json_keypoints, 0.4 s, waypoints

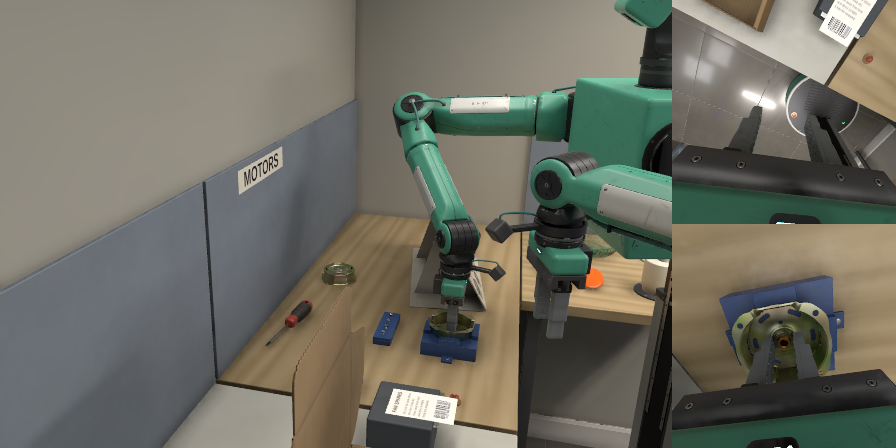R 388 -78 892, 0 0 -100, 28 96 0, 22. L 346 370 1138, 0 0 -100, 0 -100 0, 51. Base. Camera 660 1187 1563, -1 -95 -32, -100 1 0
{"right": {"points": [388.1, -78.2, 1011.9, 381.9, -98.5, 891.9, 393.6, -57.9, 891.9]}, "left": {"points": [345.9, 370.3, 1258.0, 346.0, 335.0, 1138.0, 346.0, 405.5, 1138.0]}, "base": [0.0, 0.0, 0.000]}

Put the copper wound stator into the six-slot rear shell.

{"right": {"points": [410.1, -75.8, 1045.2, 399.2, -112.2, 924.9, 420.8, -37.6, 925.5]}, "left": {"points": [345.7, 370.2, 1258.1, 345.8, 334.8, 1138.1, 345.8, 405.4, 1138.1]}, "base": [0.0, -0.1, 0.000]}
